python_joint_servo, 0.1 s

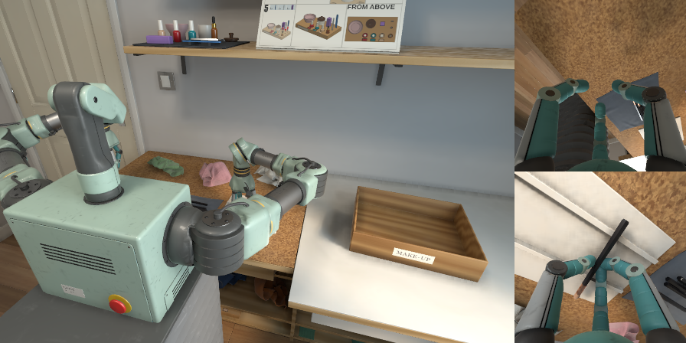R joints 85 27 -87 95 -130 110 120, 515 -111 26, 0 0 -100, -4 100 0, 5, tips 0 -16 146, 6 5 145, -6 5 144. L joints 100 66 -81 109 -129 134 -5, 429 370 171, 1 0 -100, 100 -1 1, 40, tips 0 28 147, 24 -14 146, -24 -14 146. Torso joints 267. Base. Camera -337 -390 666, 85 22 -47, 26 -97 1
right.servo_j([1.481, 0.479, -1.521, 1.661, -2.273, 1.925, 2.090])
right.gripper.move(0.005)
right.move_thumb(0.000, -0.016, 0.146)
right.move_index(0.006, 0.005, 0.145)
right.move_middle(-0.006, 0.005, 0.144)
left.servo_j([1.750, 1.144, -1.411, 1.903, -2.259, 2.333, -0.079])
left.gripper.move(0.040)
left.move_thumb(0.000, 0.028, 0.147)
left.move_index(0.024, -0.014, 0.146)
left.move_middle(-0.024, -0.014, 0.146)
torso.move(0.267)
base.move(0.000, 0.000, 0.000)

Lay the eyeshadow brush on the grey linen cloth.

right.servo_j([1.497, 0.479, -1.519, 1.662, -2.265, 1.939, 2.086])
right.gripper.move(0.000)
right.move_thumb(0.000, -0.005, 0.141)
right.move_index(-0.004, -0.002, 0.139)
right.move_middle(0.003, -0.002, 0.138)
left.move_index(0.025, -0.014, 0.147)
left.move_middle(-0.024, -0.014, 0.147)
